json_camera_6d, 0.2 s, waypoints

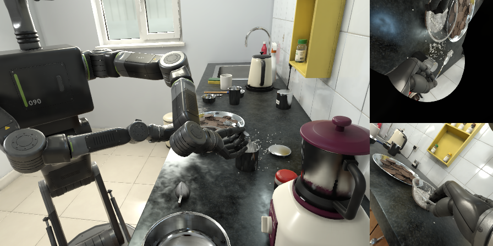R 17 72 909, 57 61 55, 71 -71 4, 0, tips 15 41 124, 20 54 126, 4 57 125, -12 63 121, -28 52 109. L 175 27 732, 89 -36 28, -2 -64 -77, 0, tips 18 -41 124, 19 -54 121, 3 -48 117, -12 -73 122, -28 -75 109. Camera 1410, -6 -90 -42
{"right": {"position": [0.017, 0.072, 0.909], "rotation": [-0.414, -0.360, 0.836, 0.706, -0.707, 0.045], "gripper": 0.000, "thumb": [0.015, 0.041, 0.124], "index": [0.020, 0.054, 0.126], "middle": [0.004, 0.057, 0.125], "ring": [-0.012, 0.063, 0.121], "little": [-0.028, 0.052, 0.109]}, "left": {"position": [0.175, 0.027, 0.732], "rotation": [-0.455, -0.677, 0.578, -0.018, -0.642, -0.766], "gripper": 0.000, "thumb": [0.018, -0.041, 0.124], "index": [0.019, -0.054, 0.121], "middle": [0.003, -0.048, 0.117], "ring": [-0.012, -0.073, 0.122], "little": [-0.028, -0.075, 0.109]}}

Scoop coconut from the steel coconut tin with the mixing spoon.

{"right": {"position": [0.018, 0.072, 0.909], "rotation": [-0.422, -0.362, 0.831, 0.703, -0.709, 0.048], "gripper": 0.000, "thumb": [0.019, 0.057, 0.118], "index": [0.020, 0.037, 0.117], "middle": [0.005, 0.054, 0.124], "ring": [-0.012, 0.061, 0.121], "little": [-0.028, 0.052, 0.109]}, "left": {"position": [0.160, 0.018, 0.754], "rotation": [-0.463, -0.675, 0.575, -0.012, -0.643, -0.765], "gripper": 0.000, "thumb": [0.018, -0.064, 0.114], "index": [0.020, -0.043, 0.116], "middle": [0.005, -0.042, 0.113], "ring": [-0.012, -0.073, 0.122], "little": [-0.028, -0.077, 0.110]}}
